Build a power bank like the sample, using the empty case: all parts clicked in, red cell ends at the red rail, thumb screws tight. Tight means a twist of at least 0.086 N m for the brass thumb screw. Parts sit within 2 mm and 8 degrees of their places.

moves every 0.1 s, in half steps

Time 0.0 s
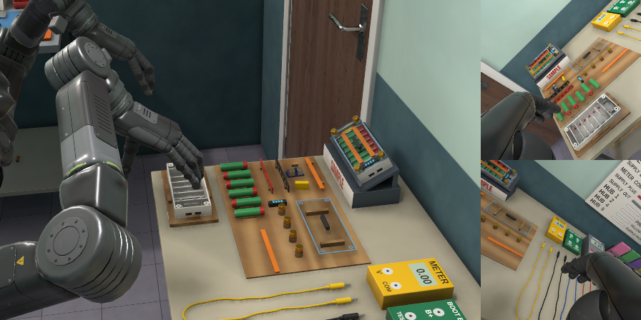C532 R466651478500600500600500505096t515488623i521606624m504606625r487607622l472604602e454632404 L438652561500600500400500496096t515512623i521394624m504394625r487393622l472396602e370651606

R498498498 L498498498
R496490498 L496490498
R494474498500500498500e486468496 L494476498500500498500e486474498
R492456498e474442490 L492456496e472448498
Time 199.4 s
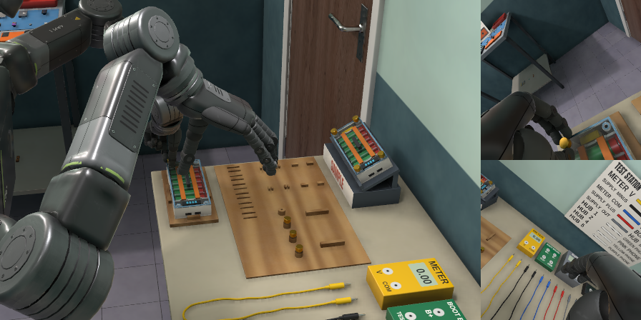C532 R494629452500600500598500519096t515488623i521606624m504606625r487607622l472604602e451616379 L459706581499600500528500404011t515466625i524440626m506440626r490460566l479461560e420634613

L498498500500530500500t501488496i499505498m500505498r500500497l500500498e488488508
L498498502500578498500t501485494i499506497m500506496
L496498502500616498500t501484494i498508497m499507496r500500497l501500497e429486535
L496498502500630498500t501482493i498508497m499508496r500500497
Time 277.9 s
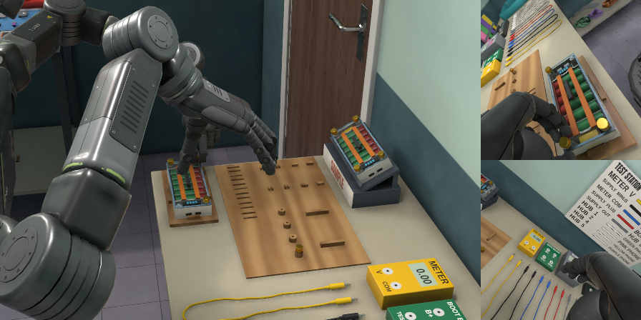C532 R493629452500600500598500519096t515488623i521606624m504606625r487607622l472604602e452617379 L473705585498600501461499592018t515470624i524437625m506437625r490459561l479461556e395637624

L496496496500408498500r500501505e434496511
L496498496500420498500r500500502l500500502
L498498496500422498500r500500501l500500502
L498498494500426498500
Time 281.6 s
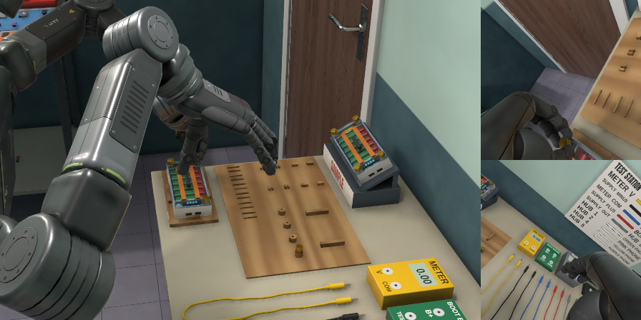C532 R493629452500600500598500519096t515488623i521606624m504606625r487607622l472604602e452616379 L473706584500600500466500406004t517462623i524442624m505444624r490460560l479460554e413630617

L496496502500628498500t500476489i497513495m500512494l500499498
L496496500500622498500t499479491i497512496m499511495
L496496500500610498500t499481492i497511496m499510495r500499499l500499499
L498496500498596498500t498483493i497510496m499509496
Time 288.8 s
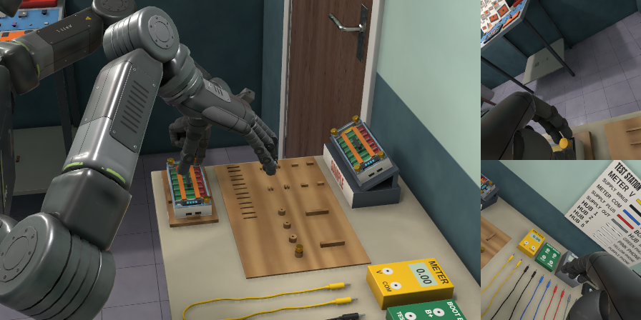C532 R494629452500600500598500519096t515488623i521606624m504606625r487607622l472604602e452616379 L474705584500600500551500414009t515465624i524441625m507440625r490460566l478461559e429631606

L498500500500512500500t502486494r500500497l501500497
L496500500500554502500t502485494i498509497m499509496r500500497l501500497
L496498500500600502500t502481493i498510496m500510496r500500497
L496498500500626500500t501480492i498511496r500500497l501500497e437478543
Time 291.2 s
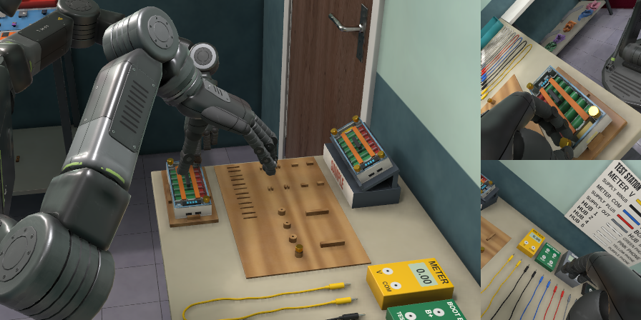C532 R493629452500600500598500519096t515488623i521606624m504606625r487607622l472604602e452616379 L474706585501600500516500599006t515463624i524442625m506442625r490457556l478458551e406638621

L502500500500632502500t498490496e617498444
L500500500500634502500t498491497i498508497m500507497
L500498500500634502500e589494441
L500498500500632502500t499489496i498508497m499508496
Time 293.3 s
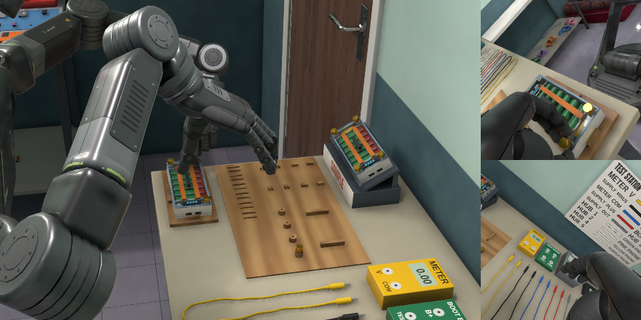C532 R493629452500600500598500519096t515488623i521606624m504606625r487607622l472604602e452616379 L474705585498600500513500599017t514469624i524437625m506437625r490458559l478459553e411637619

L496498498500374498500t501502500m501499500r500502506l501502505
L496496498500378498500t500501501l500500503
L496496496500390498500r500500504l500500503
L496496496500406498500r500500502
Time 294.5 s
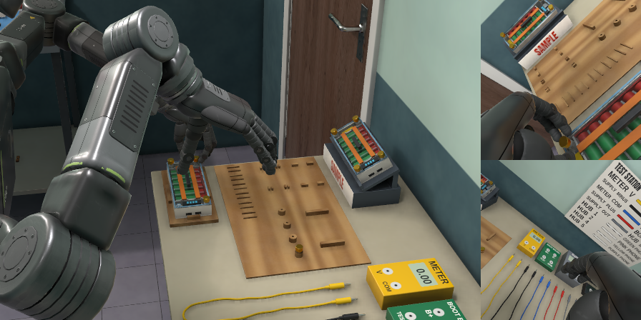C532 R493629452500600500598500519096t515488623i521606624m504606625r487607622l472604602e452616379 L473706584499600500400499496019t515470625i524437625m507436625r490460566l478461559e384639626

L502496498502402500500
L502498496502388500500e602492479
L502500496502376500500
L502498498502370500500e629494456
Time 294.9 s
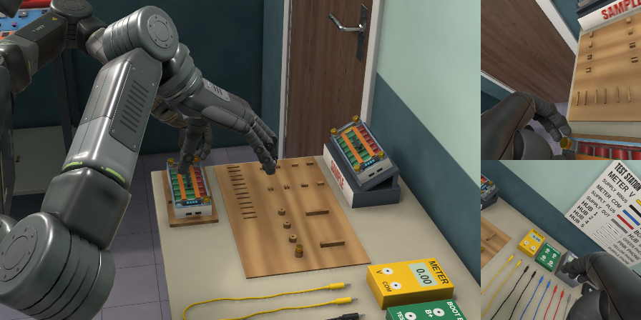C532 R493629452500600500598500519096t515488623i521606624m504606625r487607622l472604602e452616379 L473705584500600499436499424019t515470625i524437625m507436625r490460566l478461559e401638622

L502498498502370502500
L502498498502368502500e611504444
L500500498500370504500e597482439
L498502500500368504500e585450437
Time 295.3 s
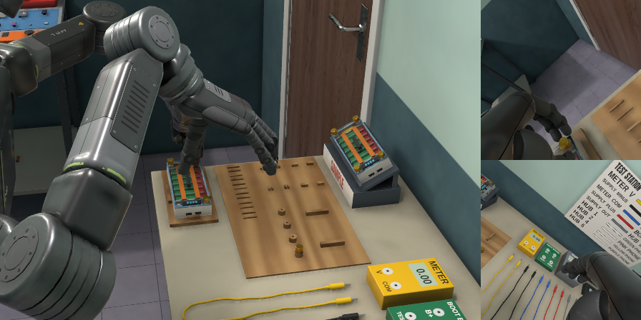C532 R494629452500600500598500519096t515488623i521606624m504606625r487607622l472604602e452616379 L474706584500600499517499402018t514470625i524437625m507436625r490460566l478461559e422638612

L498498500502398502500
L500498500502444502500t501501500e530482474
hold
Lt501501500
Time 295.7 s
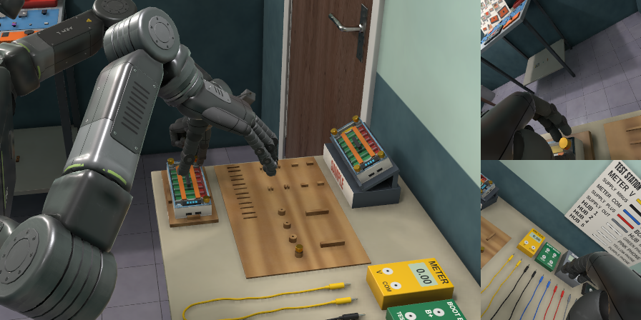C532 R494629452500600500598500519096t515488623i521606624m504606625r487607622l472604602e452616379 L474706584499600500551500414019t514470625i524437625m507436625r490460566l478461559e429633606

hold
Lt501496500i499503500m500503500
Lt500494500i499505500m500504500
Li500505500m500504500
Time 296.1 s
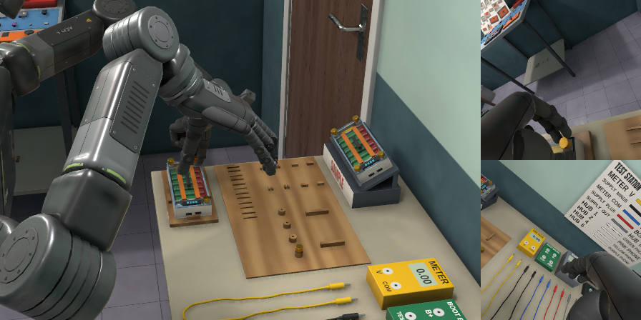C532 R493629452500600500598500519096t515488623i521606624m504606625r487607622l472604602e452616379 L474706584499600500550500414012t515467625i524440626m507439625r490460566l478461559e430633606

Lt500498499i500501500m499500500
Lt501490496i499505498m499504498r500500498l501500499
Lt502481492i498509496m499508496r500500497l501500497
L498498500500510500500t502481492i498509496m500509496r500500497
L496498500500550498500t503477490i498511495m500510495r500500497l501500497
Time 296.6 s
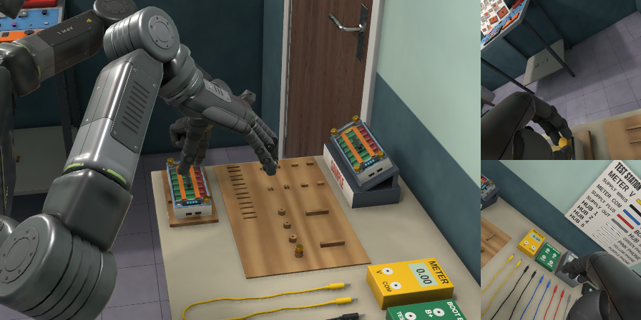C532 R494629452500600500598500519096t515488623i521606624m504606625r487607622l472604602e452616379 L474706584499600500549500413006t515462623i523441625m506441624r490460563l479461557e429633606

L496496500500592498500t503476489i498513495m500510495r500500497e462480527
L494496502498618498500t503475489m499511495r500500497l500500498
L494496502500620500500t503472486i497515494m499512494r500500497l500500498e427480545
L496496502500622500500t504469484i497516493m499513493l500500498
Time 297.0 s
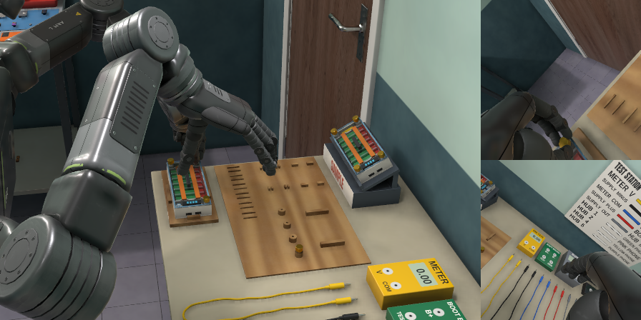C532 R493629452500600500598500519096t515488623i521606624m504606625r487607622l472604602e452616379 L474706584500600499492499400005t516462623i524442625m506442623r490460560l479461554e419629613

L496498502500622500500t504467483i497517493m500514493r500499497l500499498
L496498502498622498500t503470485m500513494e377530554
L496496504498618498500t502472487i496514495m500512495l500499499
L498496504500610498500t502476489i496513495m500511495r499499499l500499499
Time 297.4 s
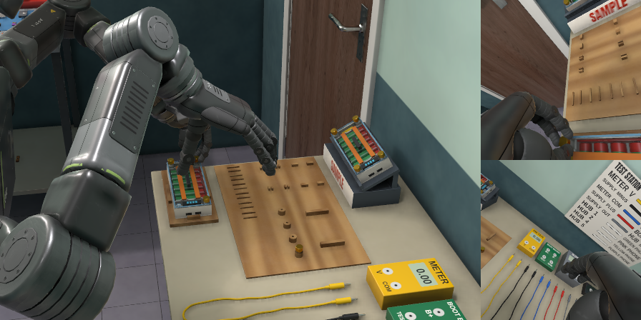C532 R493629452500600500598500519096t515488623i521606624m504606625r487607622l472604602e452617379 L473706584499600499416499446004t516461623i524442625m505443624r490459557l479460552e398633623

L498498504500600498500t501479491i497512496m501509496
L498498504498590498500t499484494i498509497m501507497r500499499l500499499
L498498502498582500500t499487495i498508497m500506498r500499499e456502507
L498498502498574500500t498489496i498507497m500505498r500498499
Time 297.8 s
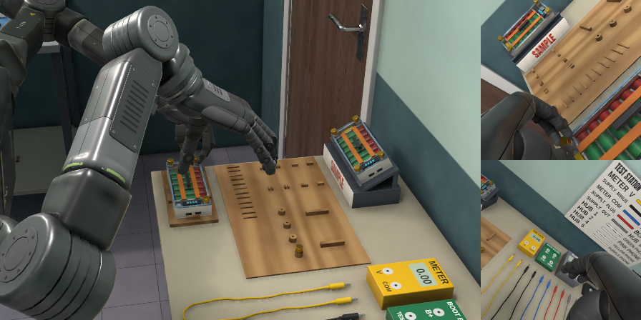C532 R493629452500600500598500519096t515488623i521606624m504606625r487607622l472604602e452616379 L473706585499600500400499506005t516462623i524442625m506442624r490458556l478458551e384636626

L500498502498570500500t498491497i498506498m500504498
L500500502498568498500t499490497i498507498e500512498
L500498502500568498500t499487495i498508497m500505497
L500498502500570498500t499485495i498509497m500506498
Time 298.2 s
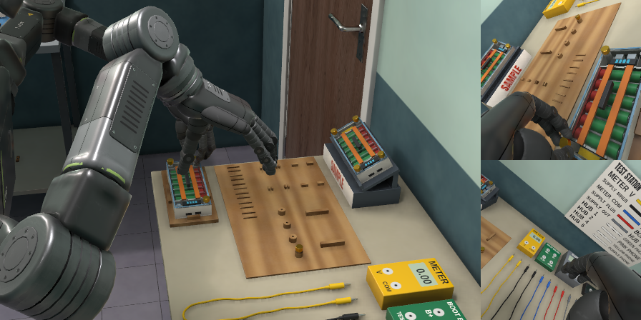C532 R493629452500600500598500519096t515488623i521606624m504606625r487607622l472604602e452616379 L473706585499600500410500545006t516463624i524442625m506442624r490457556l478458551e384637626

L500498502500576500500t499486495
L502498502500584500500t500485494m500507497
L502498500500592500500t500487495
L502498500500606498500t499488495m500506497
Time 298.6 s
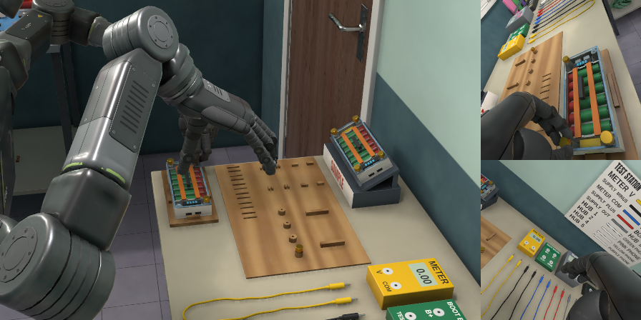C532 R493629452500600500598500519096t515488623i521606624m504606625r487607622l472604602e452616379 L473706585499600500451500587006t516462624i524441625m506442624r490457556l478458551e392637625

L502498500500616500500i499508497e596502473
L502498500500622500500
L502498500500624500500t500486495i498509497m500507497e613496454
L500498498500624500500t500484494m500508497
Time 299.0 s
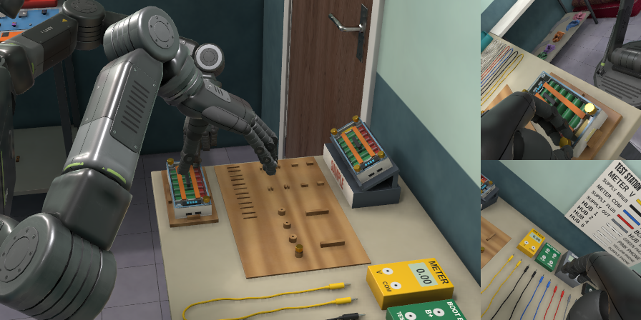C532 R494629452500600500598500519096t515488623i521606624m504606625r487607622l472604602e452616379 L474706585501600499527501596005t515462623i524442625m506442624r490457556l478458551e411638619

L500498498502624500500t500483493i498510496m500508496
L500498498504622500500i498510496e581496447
L500498498504620500500t500484494
L498498498504582502500
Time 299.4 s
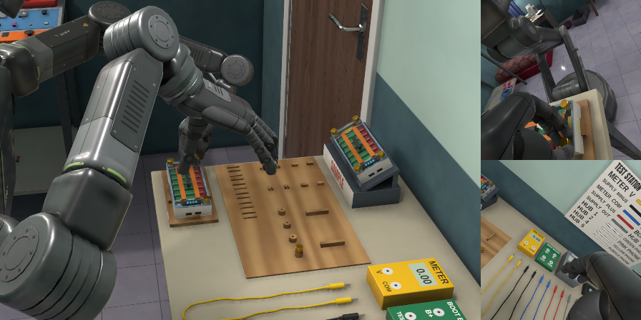C532 R494629452500600500598500519096t515488623i521606624m504606625r487607622l472604602e452616379 L474706585501600499584500555005t516462623i524442625m506442624r490457556l478458551e427637609

L498498500502540502500t498485495i498509497m500506498
Lt496488496i498508497m500503499
Lt496486495i498509497
Lm500504498
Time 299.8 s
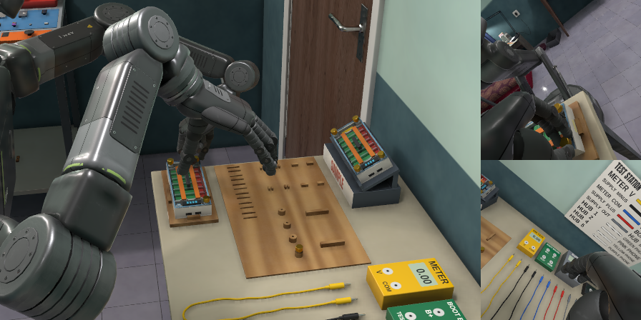C532 R493629452500600500598500519096t515488623i521606624m504606625r487607622l472604602e452616379 L474706585500600499595500530005t517463624i524441625m506443624r490457556l478458551e429637607

L498498502502498500500t498492497i499505498m500502499
L496498502502492500500t500499500i500501500m500501500
L496498502500470500500t500501500i500499500m500499500e486496510
L496496502500428500500t500502500i500499500m500498500
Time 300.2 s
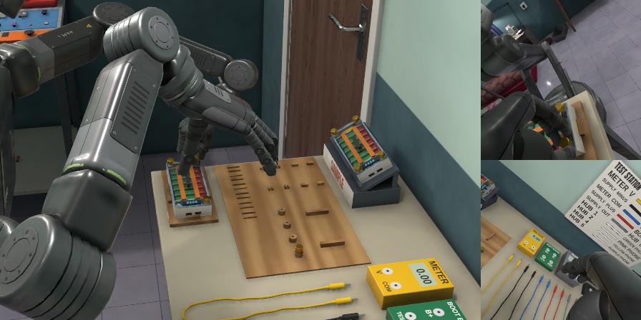C532 R494629452500600500598500519096t515488623i521606624m504606625r487607622l472604602e452616379 L474706585500600500591500542009t518465624i524440625m506442624r490457556l478458551e428637608

L496496504500394500500t500502500i500498500m500497500e441502541
L494496502500378500500t500502500i500497500m500497500
L494496502500376500500t500502500i500497500m500497500e409500553
L496496500500376500500
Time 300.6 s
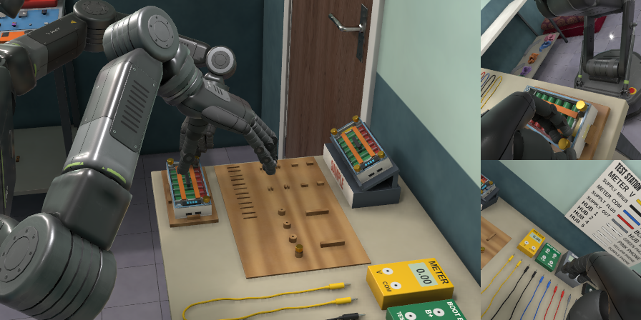C532 R493629452500600500598500519096t515488623i521606624m504606625r487607622l472604602e452616379 L473706585499600501534500594015t518467624i524437625m506438625r490457556l478458551e415638616

L498496500500374498500
L498496498498374498500e389494538
L496496498498378498500m500501500
L496496498498392498500
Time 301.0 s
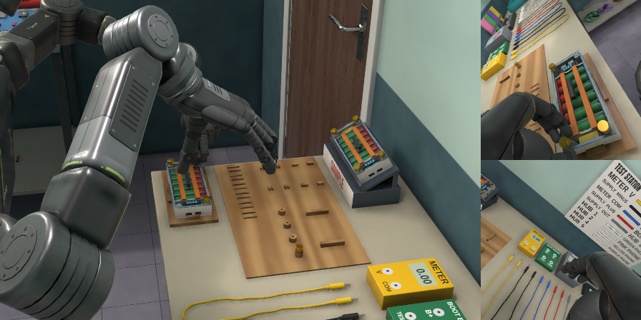C532 R493629452500600500598500519096t515488623i521606624m504606625r487607622l472604602e452616379 L473706585499600501455499589015t518467624i524437625m506437625r490457556l478458551e395637624

L496498496500402498500
L498496496500412498500
L498498496500420498500
L498500496498426498500m500501499
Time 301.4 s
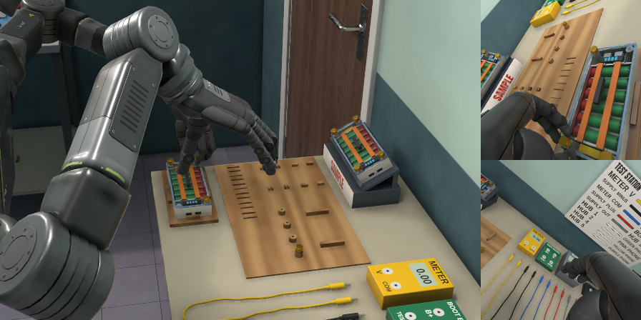C532 R493629452500600500598500519096t515488623i521606624m504606625r487607622l472604602e452616379 L473706585499600500414499551015t518467624i524437625m506438625r490457556l478458551e384637626

L500498496498438498500
L500498498500462500500e490510502
L500498498500486500500
hold
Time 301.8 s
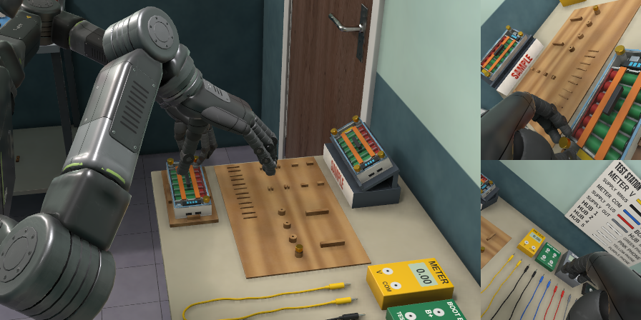C532 R493629452500600500598500519096t515488623i521606624m504606625r487607622l472604602e452616379 L473706585500600500405500530015t518467624i524437625m506438624r490457556l478458551e382639626

L500498500
Lt497500500i499502500m501499501r500503508l501502507
Lt497496500i499505500m501502501r500503510l501503509
Li500505500
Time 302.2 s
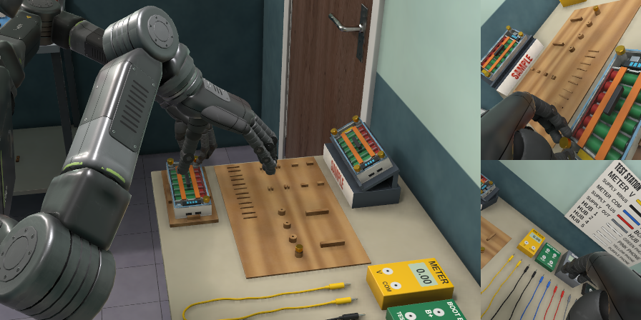C532 R493629452500600500598500519096t515488623i521606624m504606625r487607622l472604602e452616379 L473706585500600499405500530013t515467624i524439626m506438625r490460563l479461557e382639626

Li500505500m500504501l500500503
Lt501497499i500503499m500501500
Lt502482493i498510496m499508496r500500499l500499498
L498500500500502500500t504470485i497515493m499513492r500500497
L498498500502522500500t504470485i497516493m499514492l501500497
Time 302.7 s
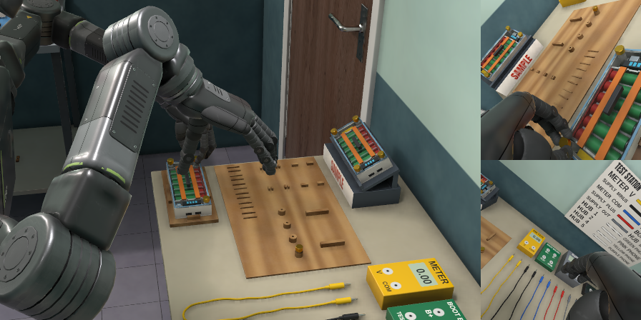C532 R493629452500600500598500519096t515488623i521606624m504606625r487607622l472604602e452616379 L473706585500600499405500531005t515462623i524442625m506442624r490460564l479460558e382639626

L500498500502548500500t505468484i497517493m499515493r500500497l501499497
L502498500502568500500t505468483i496518492m499515492r500500497
L502498500500576500500t503469484m500513493r500500497l500500498
L502498500500580500500t502473486i496515494m501512494r500500497l500500498
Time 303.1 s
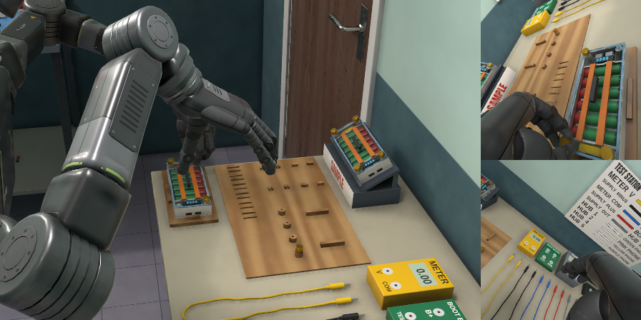C532 R493629452500600500598500519096t515488623i521606624m504606625r487607622l472604602e452616379 L473706585500600500427499569003t518460623i524442625m505444623r490460560l479460555e385639626

L502498500500580500500t500476488i497514494m501510495l500500498
L500498498500580500500t497477490i497514495m501508497r500499497l500499498e556500491
Re496496498 L498498498500580500500t495479491i497513495m501505497l500499498
L498498498500580500500t493481492m501503498
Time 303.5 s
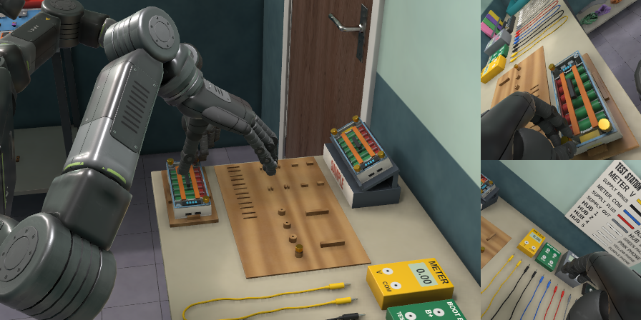C532 R494629452500600500598500519096t515488623i521606624m504606625r487607622l472604602e452616379 L474706585500600500472500596002t522460623i524440626m506446623r490459557l478459552e396639624

L498498498500578500500t491484493i498512496m500501499r500499499l500499499
L496498498500560500500t489487494i498511496m500500499
L496498498502532500500t487489495i498510497m501499500r499499499
Lr499498499
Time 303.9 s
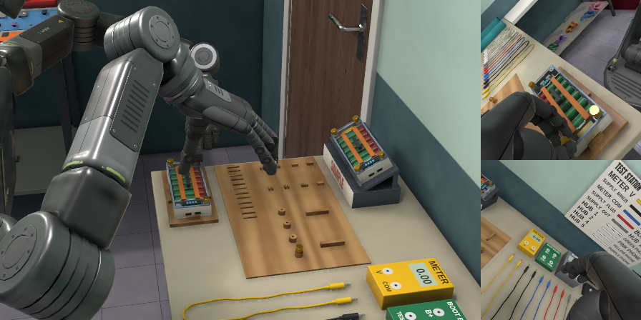C532 R494629452500600500598500519096t515488623i521606624m504606625r487607622l472604602e451616379 L474706585500600499504501600002t522460623i524440626m505447623r490458556l478458551e405640621

Lt487487494i498512496m501499499
Lr500499500
Lt494492497i499508498
Lt498498499i500502499m501500500
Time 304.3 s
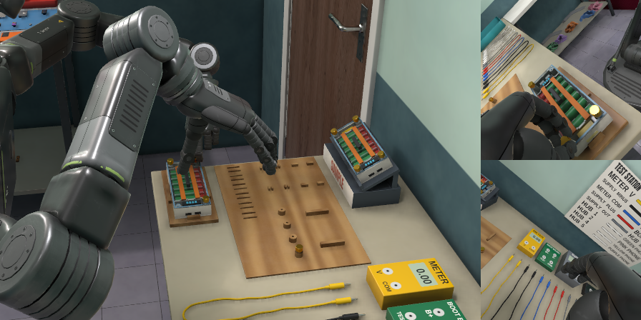C532 R493629452500600500598500519096t515488623i521606624m504606625r487607622l472604602e451616379 L474706585500600499504501600002t523460623i524440626m505446623r490457556l478458551e405640621

Lt500501500i500499500m500499500
Lt499501500i500498500m500498500r500501500
Lt498502500i499498500m500497500
Lt498502500i500497500m500496501
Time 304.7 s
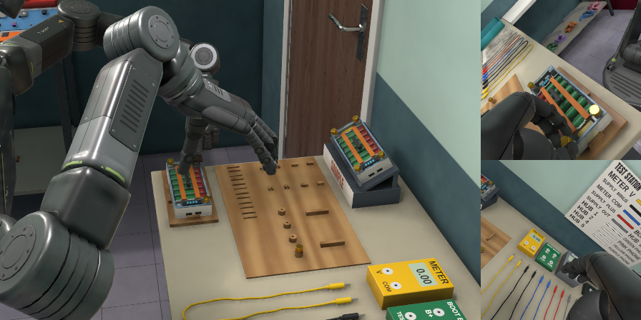C532 R494629452500600500598500519096t515488623i521606624m504606625r487607622l472604602e451616379 L474706585500600500505500600006t523462623i524437625m505446623r490458556l478458551e405640621

Lt496507500i500494500m500490501r500501502l500501501
Lt494509501m501487502r500501504l501502505
Lt495507501i500498500m501488502l500501503
Lt496503501i500501500m501496501r500501506l501502503
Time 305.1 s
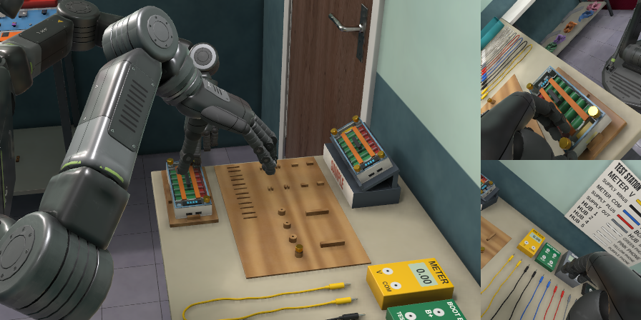C532 R493629452500600500598500519096t515488623i521606624m504606625r487607622l472604602e451616379 L473706585500600500505500600023t517471624i524433625m506432625r490459560l478460555e405640621

L502494498i500502500m500501501l501502503
L504480492500496500500t498500500r500501505
L514468478500488500500r500500502
L533470450500472500500r500500502l500500501e512482494
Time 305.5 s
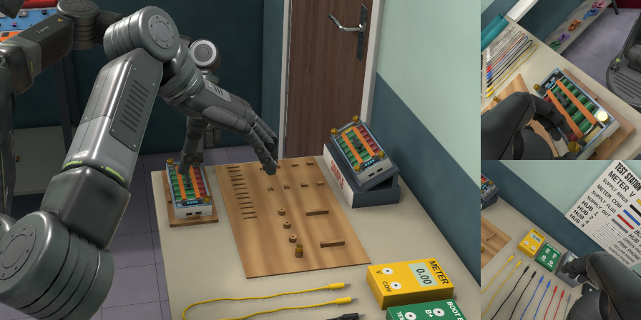C532 R494629452500600500598500519096t515488623i521606624m504606625r487607622l472604602e451616379 L475703584500600500501500600022t515471624i524434625m506434626r490460565l479462558e405639621

L551482427500456500500t500501500l500500501e526482488
L563492411500448500500e534486484
L567496407500446498500l500499501e540484481
L567498405500444498500e548478475
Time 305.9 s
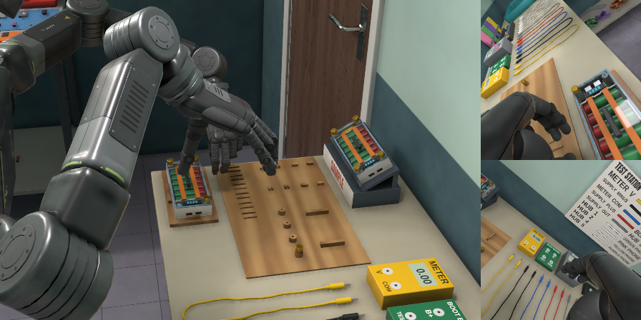C532 R494629452500600500598500519096t515488623i521606624m504606625r487607622l472604602e451616379 L486701568499600500470500596023t515472624i524434625m506434626r490460566l479461559e412636618

L565496405500444498500e559470465
L565496405500444498500e563460457
L567496405500444498500e571448443
L565500407500444498500e579444427
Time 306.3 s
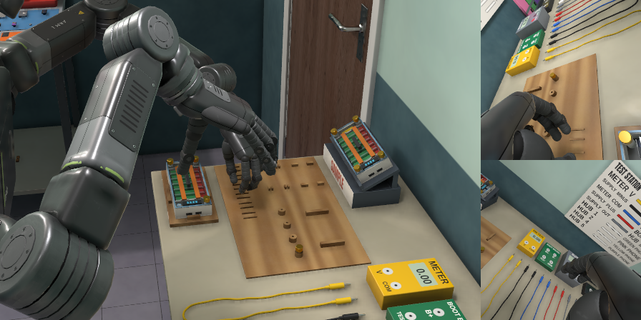C532 R493629452500600500598500519096t515488623i521606624m504606625r487607622l472604602e451616379 L499701550499600500438499578023t515472624i524434625m506434626r490460566l478461559e424628610

L567496407500444498500e577444417
L567498405500444498500e577464411
L567496407500444498500e575494411
L567498407500444498500e569508411
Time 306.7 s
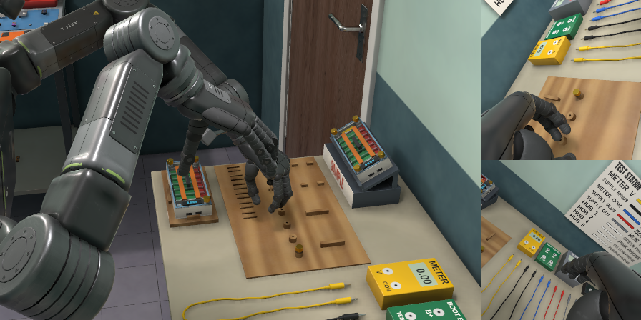C532 R494629452500600500598500519096t515488623i521606624m504606625r487607622l472604602e451616379 L512701532499600500414499550023t515472624i524434625m506434626r490460566l478461559e439621593

L567498407500444498500
L565506407502444498500
L561512417502450496500e555536397
L543526443502464496500
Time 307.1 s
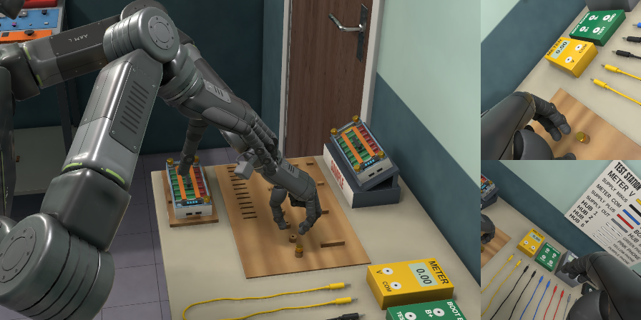C532 R494629452500600500598500519096t515488623i521606624m504606625r487607622l472604602e451616379 L526703512499600500401499514023t515472624i524434625m506434626r490460566l478461559e451625573

L520534472500480498500
L506522492
hold
hold
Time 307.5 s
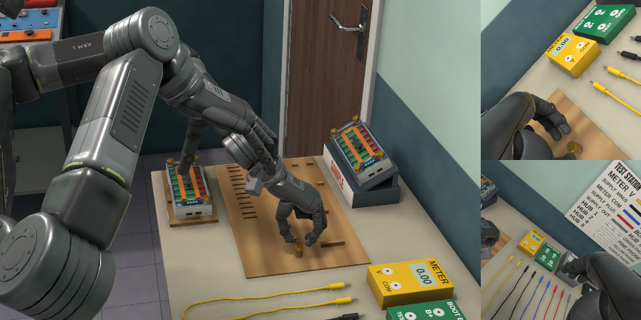C532 R494629452500600500598500519096t515488623i521606624m504606625r487607622l472604602e451616379 L528707510500600500400500508023t515472624i524434625m506434626r490460566l478461559e454630568

hold
L498508502
L498518502
L498524502
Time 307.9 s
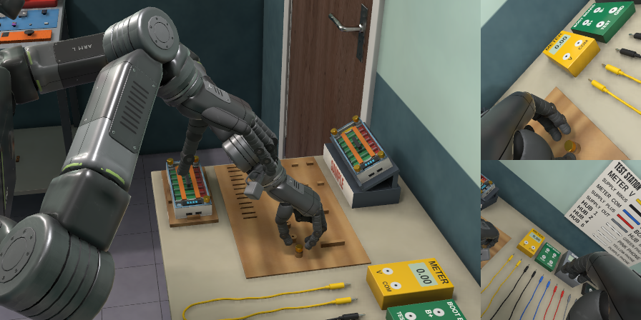C532 R494629452500600500598500519096t515488623i521606624m504606625r487607622l472604602e451616379 L528709510500600500400500508023t515472624i524434625m506434626r490460566l478461559e454631568

L498520502e502526502
L498514502e500526506
L498508502e500524506
hold
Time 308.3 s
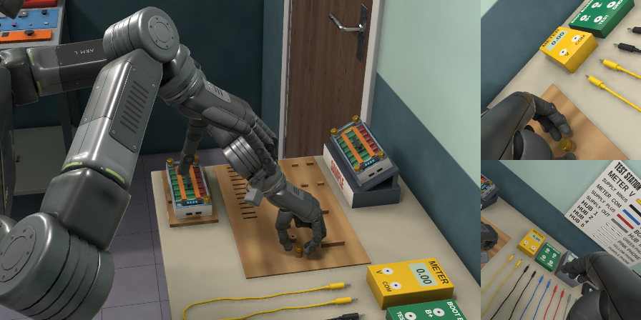C532 R494629452500600500598500519096t515488623i521606624m504606625r487607622l472604602e451616379 L528712510500600500400500508023t515472624i524434625m506434626r490460566l478461559e455635568

hold
L498498502500498500500
hold
hold
Lt500496500i500505500m500506500
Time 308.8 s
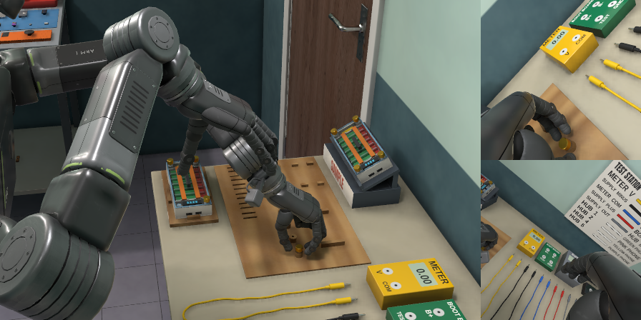C532 R494629452500600500598500519096t515488623i521606624m504606625r487607622l472604602e451616379 L528712510500600500400500507023t515472624i524434625m506434626r490460566l478461559e455636568

hold
Lt500496500i500506500m500506499
Lt500496500
hold
